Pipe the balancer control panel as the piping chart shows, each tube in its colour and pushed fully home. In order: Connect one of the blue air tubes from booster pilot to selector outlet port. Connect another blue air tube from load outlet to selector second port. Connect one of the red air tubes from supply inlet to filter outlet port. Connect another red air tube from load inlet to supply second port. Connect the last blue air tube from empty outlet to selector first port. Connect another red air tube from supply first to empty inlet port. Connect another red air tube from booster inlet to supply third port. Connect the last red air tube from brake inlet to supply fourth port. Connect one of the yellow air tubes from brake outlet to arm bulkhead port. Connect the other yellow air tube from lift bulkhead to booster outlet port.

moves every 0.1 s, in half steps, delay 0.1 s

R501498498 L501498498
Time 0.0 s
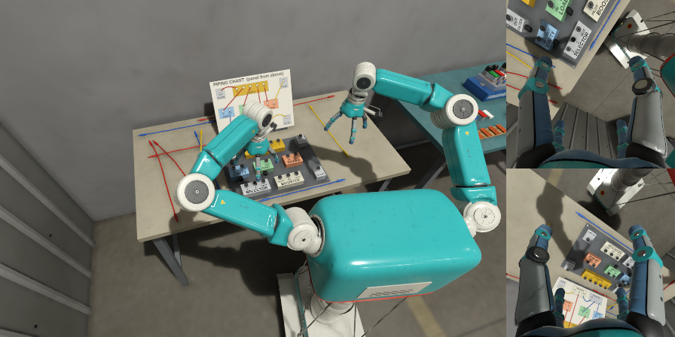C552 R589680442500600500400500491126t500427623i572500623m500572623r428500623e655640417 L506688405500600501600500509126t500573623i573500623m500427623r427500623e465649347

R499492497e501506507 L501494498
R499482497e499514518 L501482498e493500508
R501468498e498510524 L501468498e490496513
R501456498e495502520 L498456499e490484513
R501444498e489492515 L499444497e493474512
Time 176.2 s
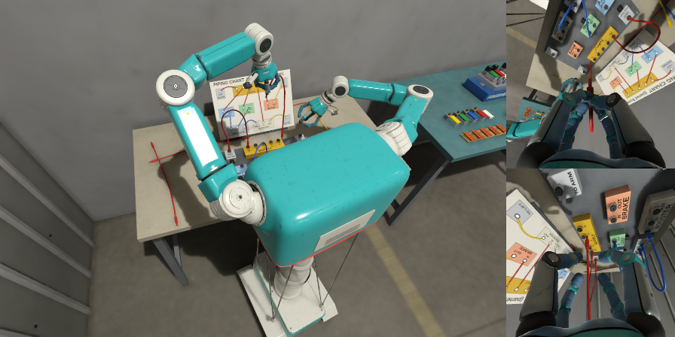C552 R558718490444583499444461428028t500479622i521500621m500521621r479500621e658673471 L517651460519595524403522490001t500502620i506500622m500488621r488500621e452612400

R460578504t500514494i481500491m500481491r519500491
R456574503503502499500t500498501i503500502m500503502r497500502
R445562502m500509504r491500504
R439546501
R449526499
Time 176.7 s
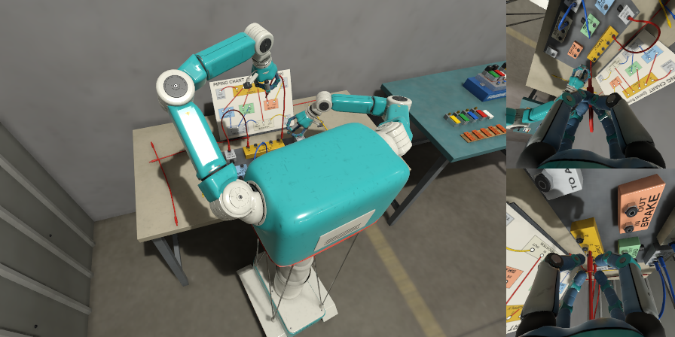C552 R545737491445583500442462428029t500478623i522500623m500521623r479500623e645687475 L517651460519595524403522490001t500502620i506500622m500488621r488500621e452612400

R465508498
R484498496t500499500
R496498498
hold
hold
R498498499502500501500t500504500i496500500m500496500r504500500
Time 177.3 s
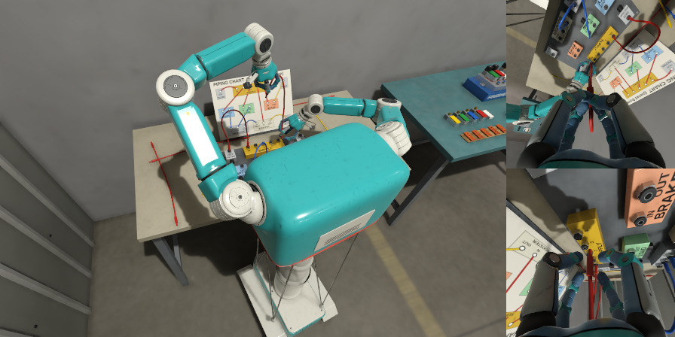C552 R540738491445583501442462428033t500476623i524500623m500523623r477500623e640689476 L516651460519595524403522490001t500502620i506500622m500488621r488500621e452612400

R496498500t500505500i495500500m500495500r505500500
Rt500505500i495500500m500495500r505500500
Rt500505500i494500500m500495500r506500500
Rt500505500i495500500m500495500r506500500
Rt500505500i494500500m500495500r506500500
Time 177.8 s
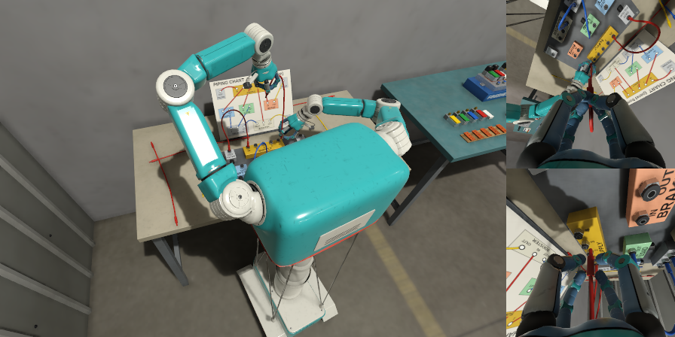C552 R539739492444583501442462427021t500483623i518500623m500517623r483500624e640689476 L516651460519595524403522490001t500502620i506500622m500488621r488500621e452612400

Rt500505500i494500500m500494500r506500500
Rt500505500i494500500m500494500r506500500
Rt500505500i494500500m500494500r506500500
Ri497500499m500499499r502500499
Rt500510493i483500489m500483489r518500489
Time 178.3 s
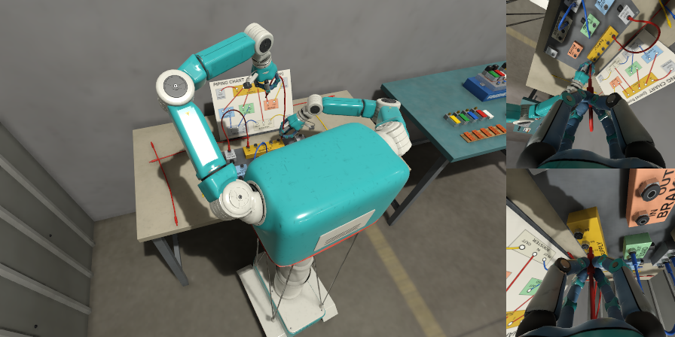C552 R539738492444583501442463427009t500489624i512500625m500512625r488500625e640689476 L516651460519595524403522490001t500502620i506500622m500488621r488500621e452612400

Rt500520485i469500476m500469476r531500475
Rt500526478i463500465m500462465r538500464
Rt500524480m500463466
Rt500523481i465500467r536500466
Rt500522483
